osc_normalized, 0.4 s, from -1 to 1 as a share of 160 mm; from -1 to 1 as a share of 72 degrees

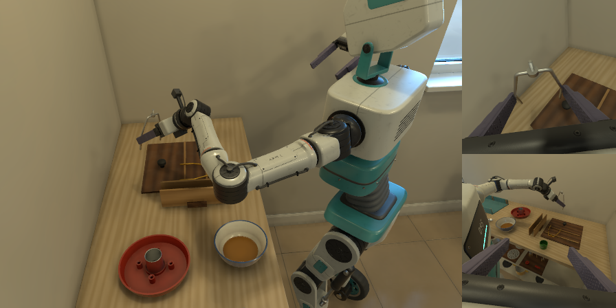R 271 -118 393, 28 82 -50, 92 -38 -10, 128. L 631 415 223, 79 15 -60, 8 -99 -13, 101. Base. Camera -255 1015 930, 52 -60 -61, -76 -65 0

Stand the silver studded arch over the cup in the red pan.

[0.000, 0.000, 0.000, 0.000, 0.000, 0.000, -1.00, 0.000, -0.003, 0.000, -0.071, -0.010, 0.057, -0.42, 0.000, 0.000, 0.000]
